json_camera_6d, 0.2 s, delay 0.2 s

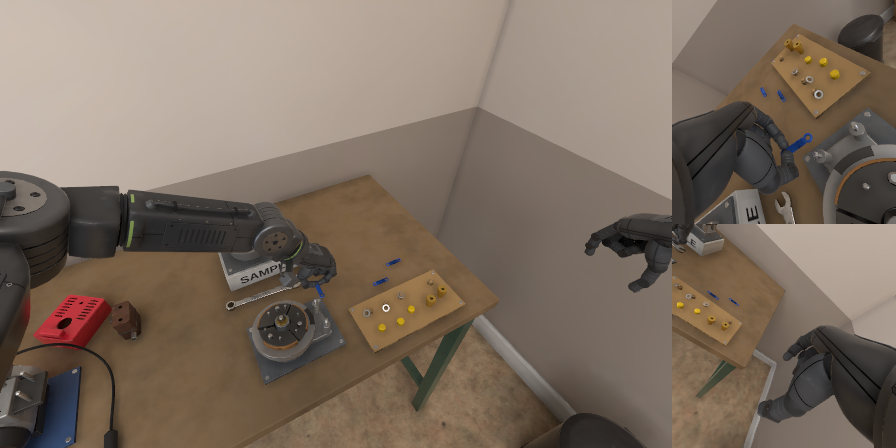R 414 63 467, 0 73 68, -34 -64 69, 39, tips 13 4 104, 13 74 105, 5 37 63, -8 33 55, -18 33 50. L -40 127 653, -11 76 64, -88 23 -42, 0, tips 15 -30 90, 16 -45 91, 6 -38 54, -9 -36 49, -18 -35 44. Base. Camera 613, 0 -73 -68
{"right": {"position": [0.414, 0.063, 0.467], "rotation": [-0.940, 0.232, -0.249, -0.340, -0.643, 0.686], "gripper": 0.039, "thumb": [0.013, 0.004, 0.104], "index": [0.013, 0.074, 0.105], "middle": [0.005, 0.037, 0.063], "ring": [-0.008, 0.033, 0.055], "little": [-0.018, 0.033, 0.050]}, "left": {"position": [-0.040, 0.127, 0.653], "rotation": [0.466, 0.611, -0.640, -0.878, 0.228, -0.422], "gripper": 0.000, "thumb": [0.015, -0.030, 0.090], "index": [0.016, -0.045, 0.091], "middle": [0.006, -0.038, 0.054], "ring": [-0.009, -0.036, 0.049], "little": [-0.018, -0.035, 0.044]}, "base": [0.000, 0.000, 0.000]}

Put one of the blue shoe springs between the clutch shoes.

{"right": {"position": [0.414, 0.063, 0.467], "rotation": [-0.941, 0.232, -0.248, -0.340, -0.643, 0.686], "gripper": 0.039, "thumb": [0.013, 0.004, 0.104], "index": [0.013, 0.075, 0.105], "middle": [0.005, 0.037, 0.062], "ring": [-0.008, 0.034, 0.055], "little": [-0.018, 0.033, 0.050]}, "left": {"position": [-0.054, 0.144, 0.608], "rotation": [-0.152, 0.675, -0.722, -0.972, -0.233, -0.013], "gripper": 0.000, "thumb": [0.015, -0.035, 0.088], "index": [0.016, -0.042, 0.089], "middle": [0.006, -0.038, 0.053], "ring": [-0.009, -0.036, 0.047], "little": [-0.018, -0.034, 0.044]}, "base": [0.000, 0.000, 0.000]}
